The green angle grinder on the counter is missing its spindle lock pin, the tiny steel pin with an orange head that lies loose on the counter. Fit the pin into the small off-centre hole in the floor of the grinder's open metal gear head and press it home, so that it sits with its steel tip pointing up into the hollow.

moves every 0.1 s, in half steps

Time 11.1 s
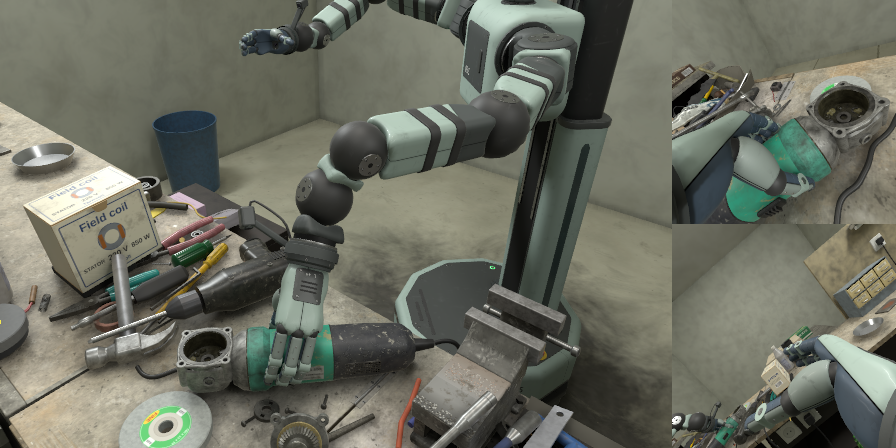C532 R462564538521493402402494480081t513490603i518589604m503590605r489590602e527549630 L479617362463593496490500599056t513495605i517425605m503427605r489427602e555567418

L525496507
L531496510500500500500
L536496509t500467493
L536494509
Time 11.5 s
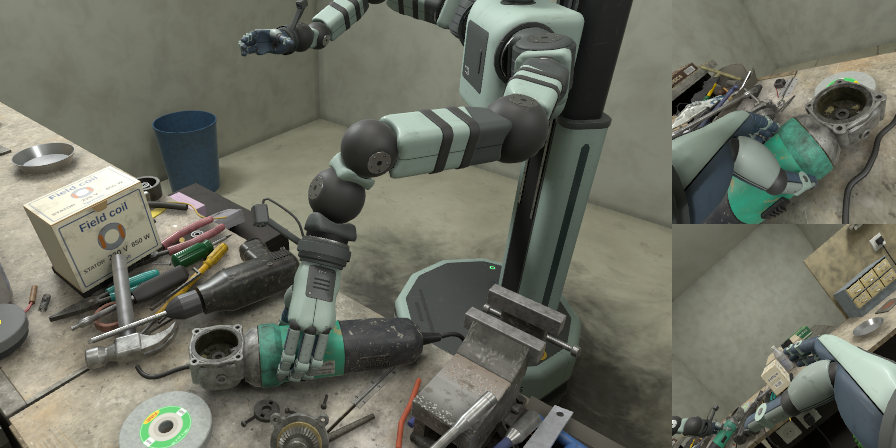C532 R462564538521493402402494480081t513490603i518589604m503590605r489590602e527549630 L483618363463593496490500600056t516495605i517425605m503428605r490428602e561567415

L530494508
L523494506
Lt497467493i501520498r500504500
L510494500
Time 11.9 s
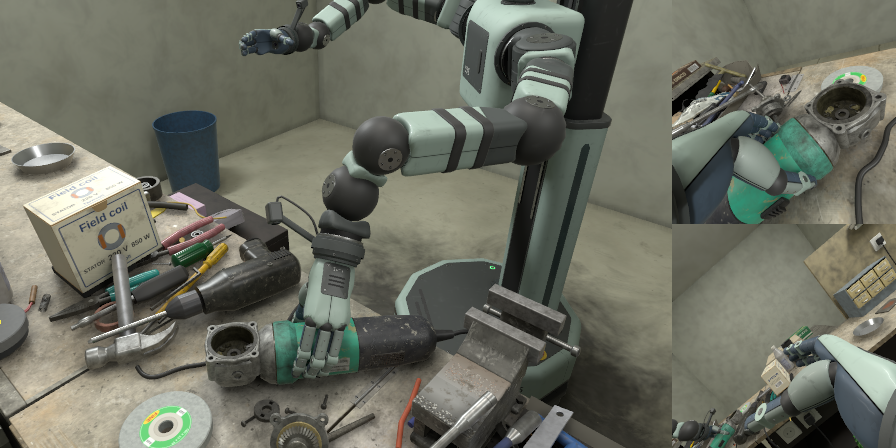C532 R462564538521493402402493480081t513490603i518589604m503590605r489590602e527549630 L487618364463593496490500599056t515495605i517425605m503428605r489428602e565567413

hold
hold
L506494501t496466493m500508499
hold
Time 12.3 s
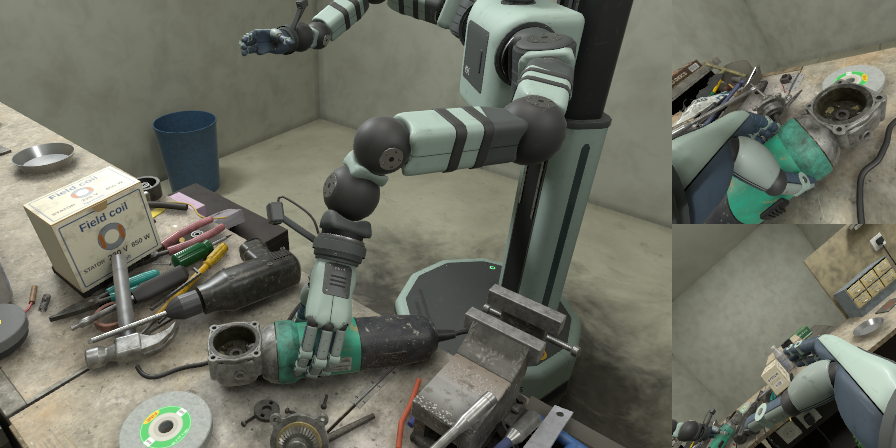C532 R462564538521493402402493480081t513490603i518589604m503590605r489590602e527549630 L488618364463593497490500599056t515495605i517425605m503428605r489428602e565567413

hold
hold
hold
hold
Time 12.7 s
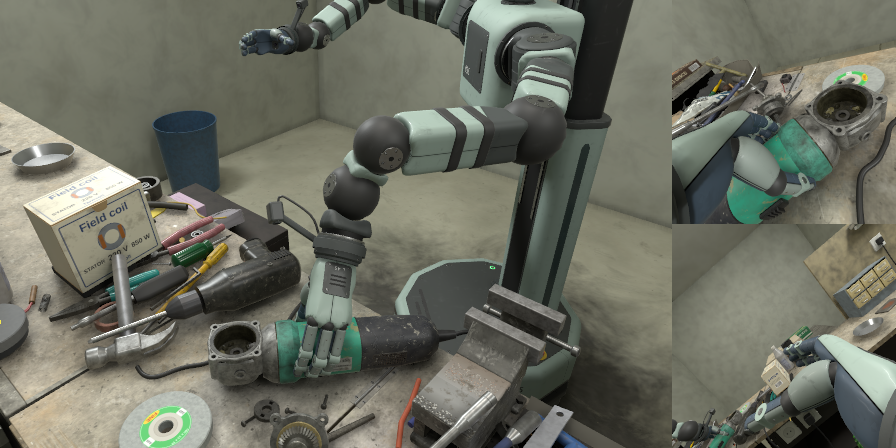C532 R462564538521493402402494480081t513490603i518589604m503590605r489590602e527549630 L488618365463593497489499599056t514495605i517425605m503428605r489428602e565567413

hold
hold
Lt496466493r501504499
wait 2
Lt497472496i501516499m501506499
Lt498489500i501506501m500502500r500501500
Lt500501500i500499500m500499500r500499500
hold
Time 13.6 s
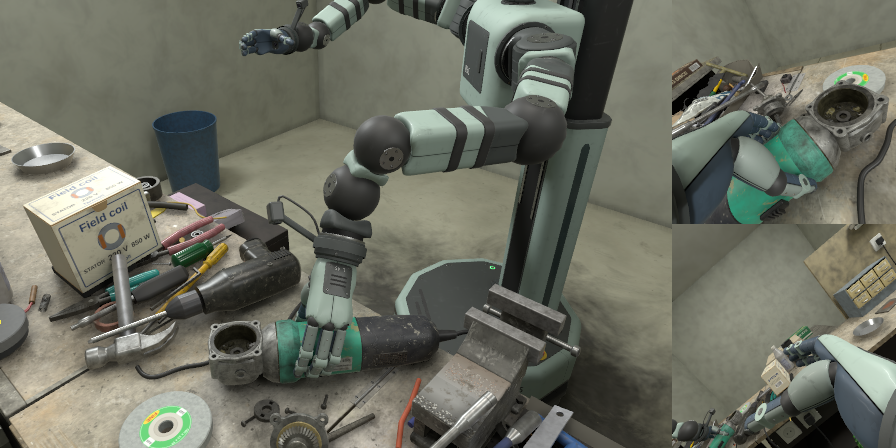C532 R462564538521493402402493480081t513490603i518589604m503590605r489590602e527549630 L488618364463593496489500599059t514498605i517425605m503427605r490428602e565567413

Li500499500m500499500r500498500
Lt500499500i500499500m500498500
Lt500501500i500497500m500497500r500497500
Lt500505500i500494500m500493500r500493500
Lt499509500i500491500m500491500r500490500
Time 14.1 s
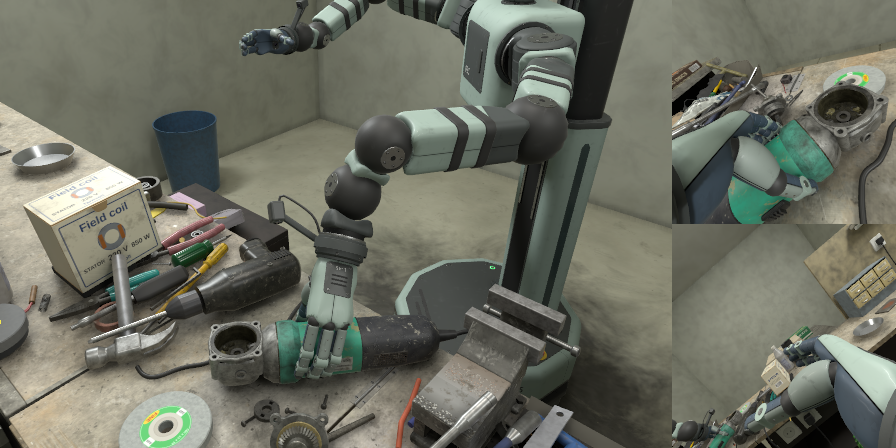C532 R462564538521493402402493480081t513490603i518589604m503590605r489590602e527549630 L488617364463593497490500599065t514500605i517421605m503424605r490424602e565567413

Li500494501m500491500r500491500
Lt499504500i501497500r500494500
Li501501500
Lt500499500
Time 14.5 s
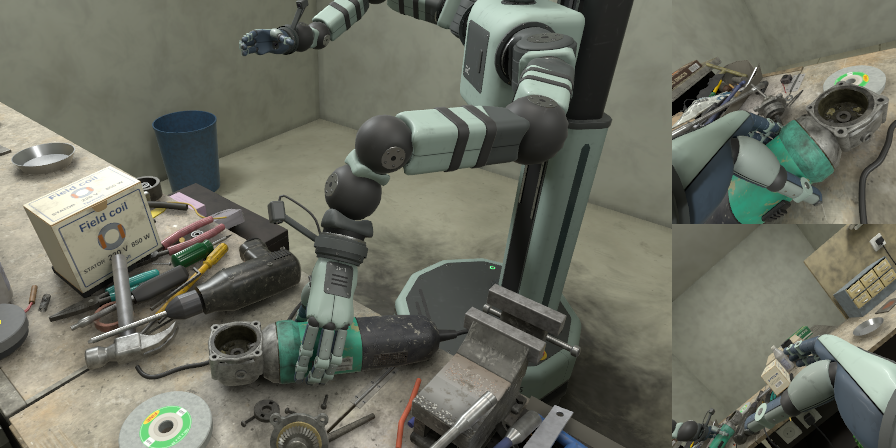C532 R462564538521493402402493480081t513490603i518589604m503590605r489590602e527549630 L488617364463593497490500599079t513507604i517416606m503415606r489415602e565567413

hold
hold
L501490502
L501478502
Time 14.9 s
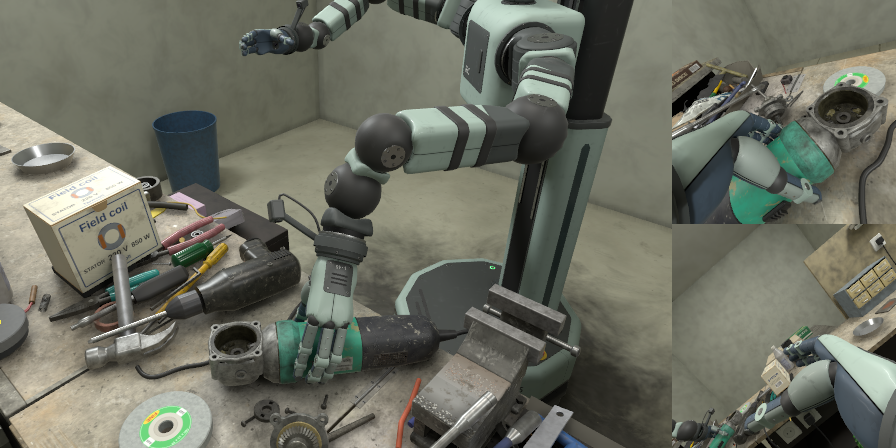C532 R462564538521493402402493480081t513490603i518589604m503590605r489590602e527549630 L488616364463593497490499599076t513506604i518419607m503415606r489415602e565567413

L502462503
L502452503
L501446504499512496500e493488500
L500446507498526490500e494486499
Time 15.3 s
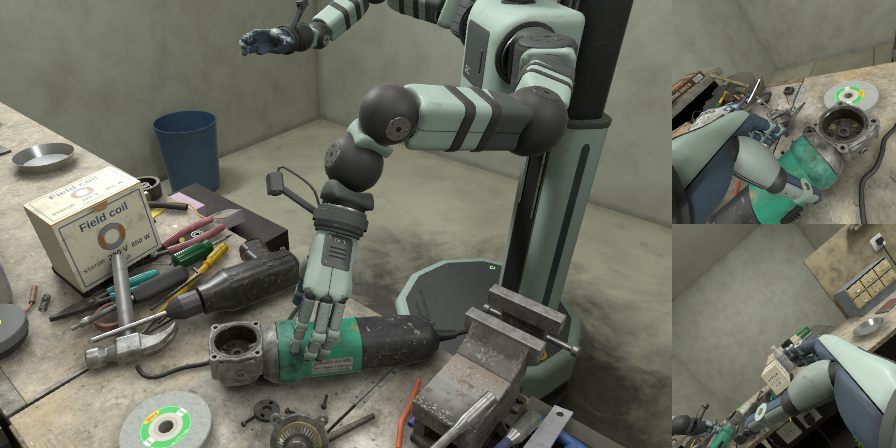C532 R462564538521493402402493480081t513490603i518589604m503590605r489590602e527549630 L488606365465594498496500600076t513506604i518419607m503415606r489415602e565564413

L501452516497532485500e496482501
L499454527499532484500e492484506
L498466540499532484500
L499478544499532484500
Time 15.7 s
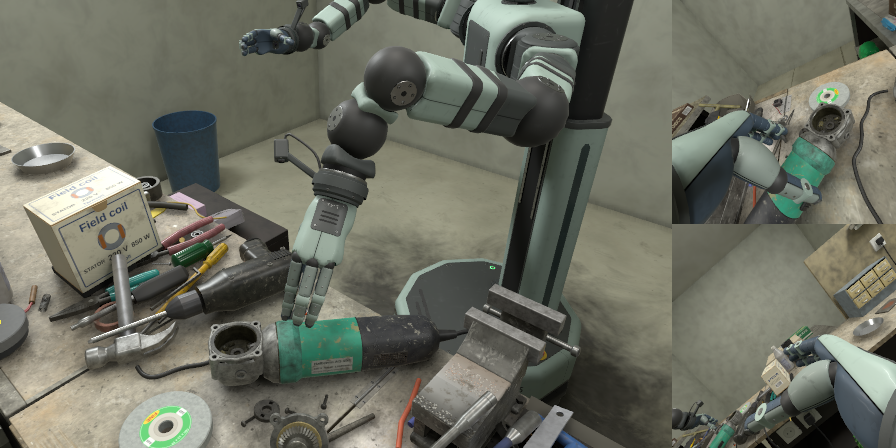C532 R462564538521493402402493480081t513490603i518589604m503590605r489590602e527549630 L488599371477597504520501598076t513506604i518419607m503415606r489415602e564561413

L500486542498528487500
L499492534498524490500
L502494523500516493500
L501496516499510496500
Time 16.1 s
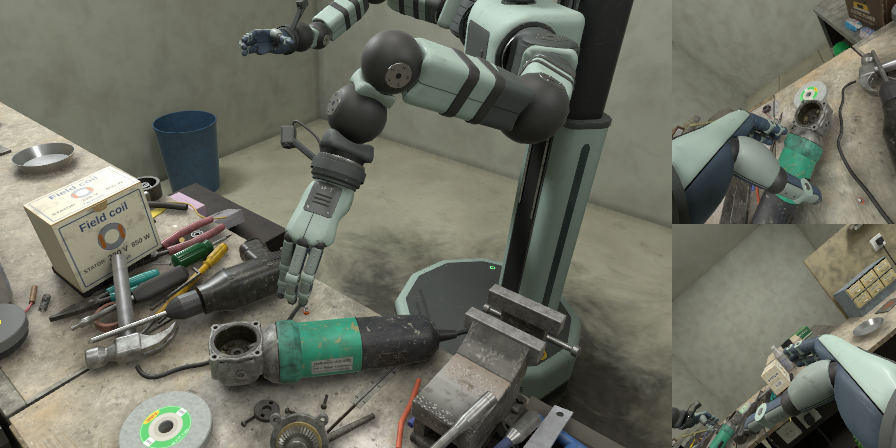C532 R462564538521493402402493480081t513490603i518589604m503590605r489590602e527549630 L488597377484599506534500594076t513506604i518419607m503415606r489415602e564559413

L502496510
L502498506
L502498503500500500500
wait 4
L503500501
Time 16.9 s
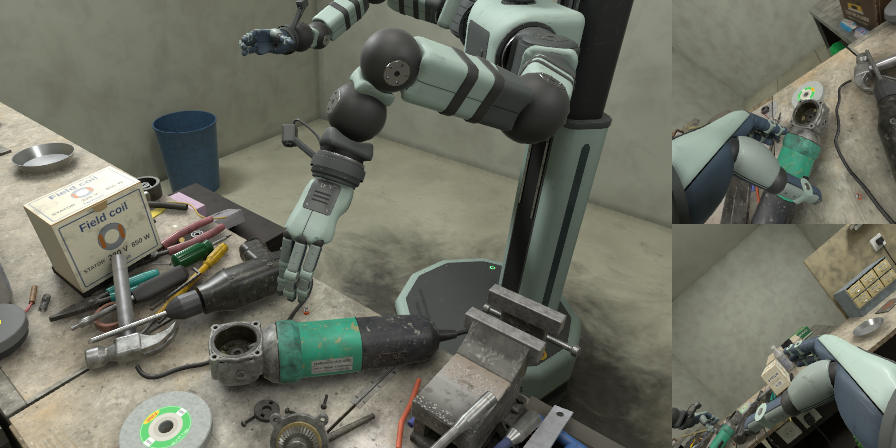C532 R462564538521493402402493480081t513490603i518589604m503590605r489590602e527549630 L488597378485599506536500593076t513506604i518419607m503415606r489415602e564559413

hold
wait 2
Lm500501500
Lt500501500i499495498m500511499r500505500
Lt500502500i497493498m501532489r500526496
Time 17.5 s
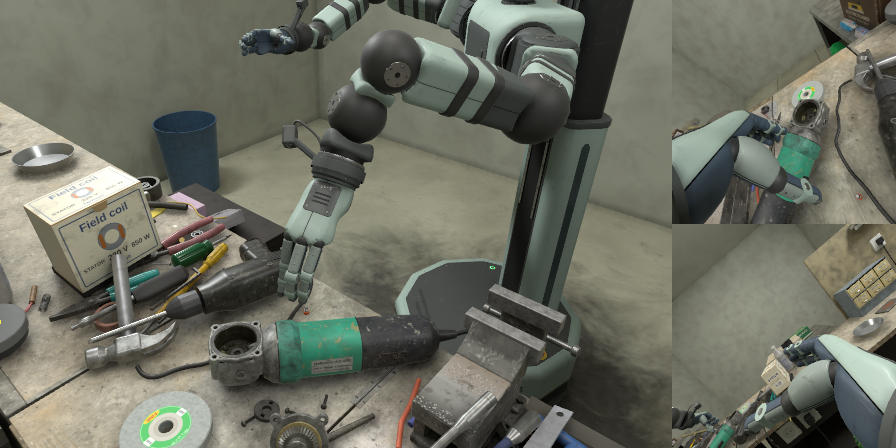C532 R462564538521493402402493480081t513490603i518589604m503590605r489590602e527549630 L488598378485599506536500593074t513507604i517419607m503421605r490418602e564560413

Lt500504499i496492497m502544470r501545479
Li496493498m502535463r502544459
Lm502518470r502527458
Lm501505485
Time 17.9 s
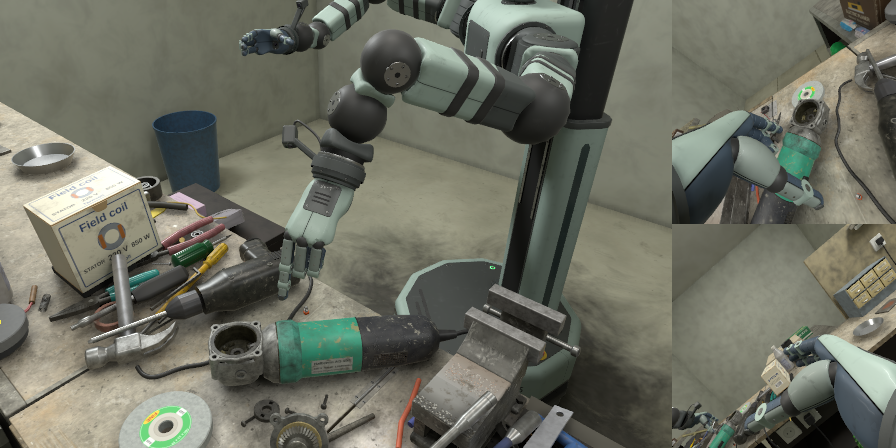C532 R462564538521493402402493480081t513490603i518589604m503590605r489590602e527549630 L488598378485599506536500593060t513510603i513412604m505462570r491465567e564560413

Lm500502494
Lm500501496r500500497
hold
Lm500500498
hold
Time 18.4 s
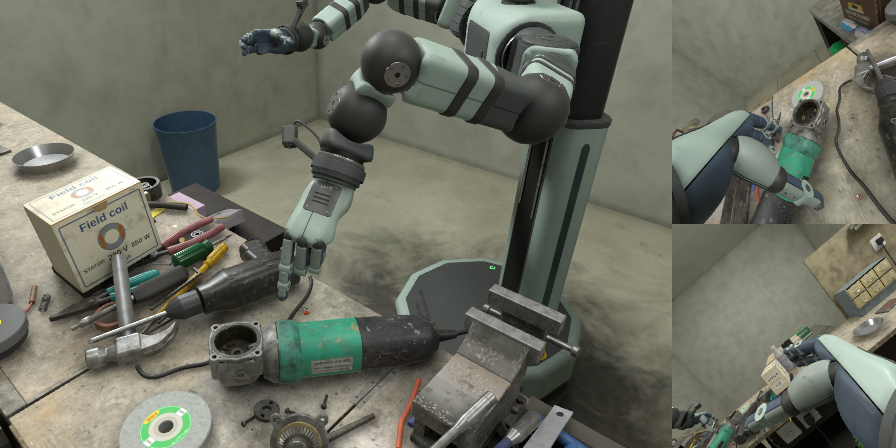C532 R462564538521493402402493480081t513490603i518589604m503590605r489590602e527549630 L488598378485599506536500593060t513510603i513411604m505464563r491466556e564560413

hold
L504506509t500493501i500509502e504494499
L506516520t500489501i500512502e507494495
L509526528t500487501i500514501e513498494
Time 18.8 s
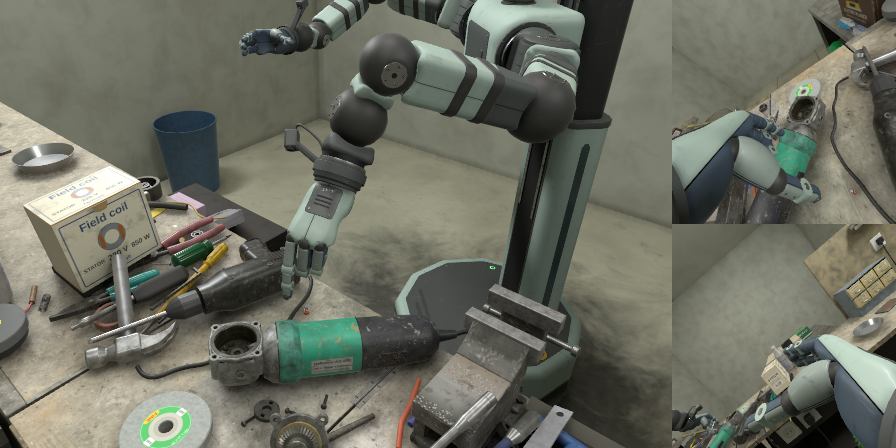C532 R462564538521493402402493480081t513490603i518589604m503590605r489590602e527549630 L488600379485599506536500593051t513505604i513418605m505463563r491466556e566559413

L512534531t500488500i500512500e515506494
L512540531t500488500i500511500e513508494
L509542530t500488500i500511500e509508496
L508542529t500488500i500511500e505508497
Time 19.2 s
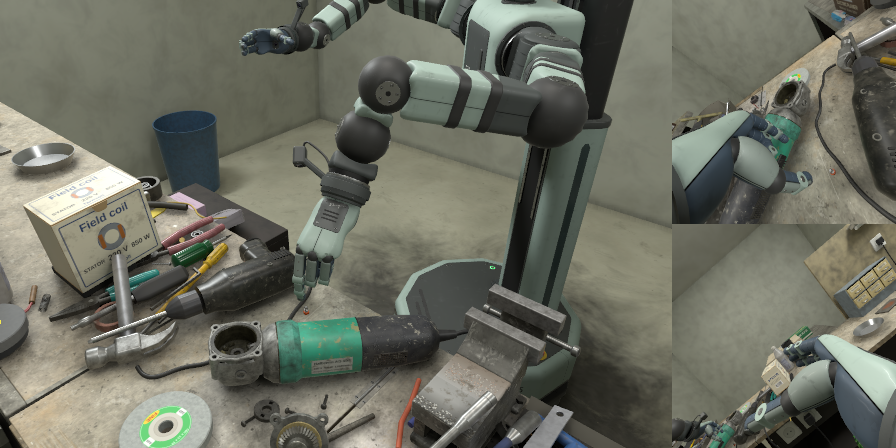C532 R462564538521493402402493480081t513490603i518589604m503590605r489590602e527549630 L490610387486599506536500593027t513489605i513434605m505463563r491466556e570560411

L505544525t500489500i500511500
L504538519t500491500i500505500
L501530512t500496500i500505500
L500522507t500497500i500503500
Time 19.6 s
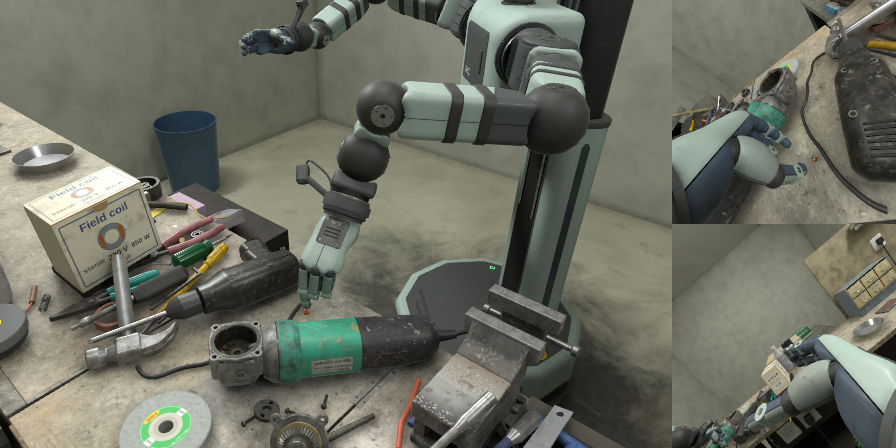C532 R462564538521493402402493480081t513490603i518589604m503590605r489590602e527549630 L491618390486599506536499593014t513480605i513442606m505464562r491466556e570562411

L499514503t500498499i500505499r500500499
Lt500488497i501513497m500500498r500500498
L501500502t500498500i500501500m500499500r500500499
Lt500494499i501505499m500500499
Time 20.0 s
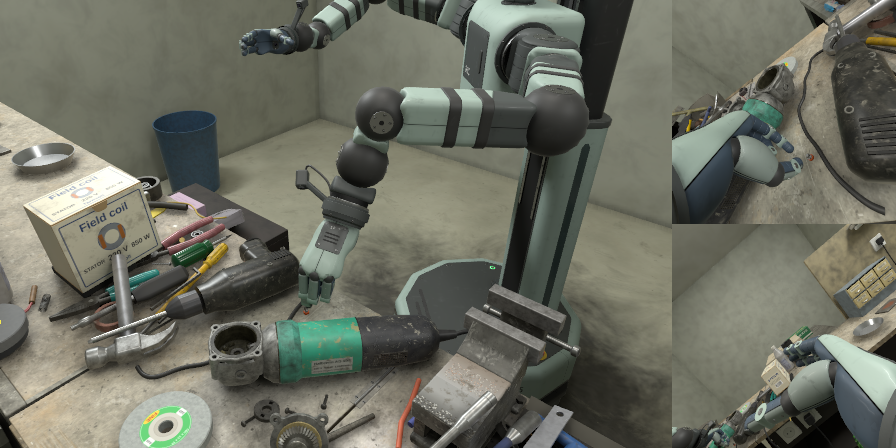C532 R462564538521493402402493480081t513490603i518589604m503590605r489590602e527549630 L490620390486599506536499593004t513473603i513449604m505463562r491466555e570563411

Lt499504501i499494501m500500501r500500501
Lt499502501i499498501
L496506505t500501500i499500500
L493516507t501494499i501506499m500500498r500500498
L493522507t500500501i500499500m500500501r501500500
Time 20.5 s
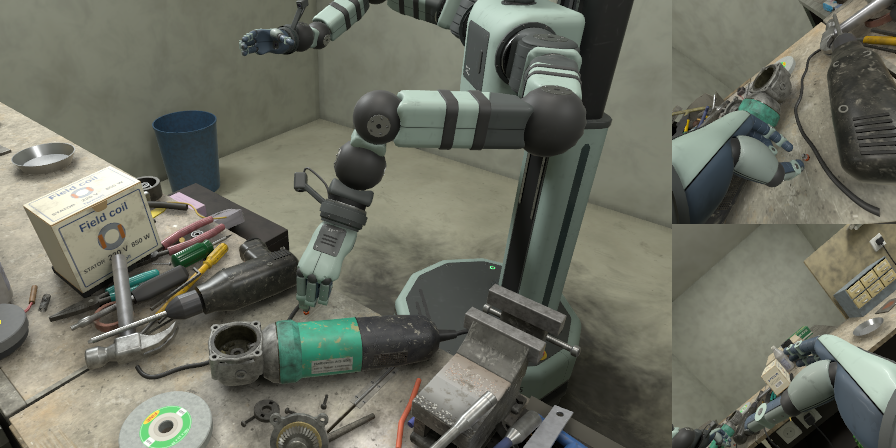C532 R462564538521493402402493480081t513490603i518589604m503590605r489590602e527549630 L490621391486599506536499593005t513474604i513449605m505463562r491466555e569563411

L495518506498500501500t500501501m500500501
L498512504i499496501m500500501r500500501
L499508503
L501506502
